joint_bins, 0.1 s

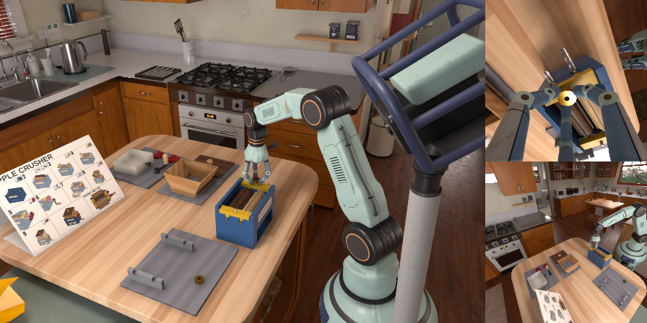R joints 46 22 94 5 59 -153, 355 -365 1080, 1 0 -100, -26 97 -1, 23, tips 0 -18 147, 17 10 146, -18 10 146. Torso joints 307. Base. Camera 194 823 1845, 15 -85 -50, -99 -17 -1

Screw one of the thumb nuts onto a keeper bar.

128 128 129 128 127 128 16 128 128 128 128 128 128 128 128 128 128 128 128 128
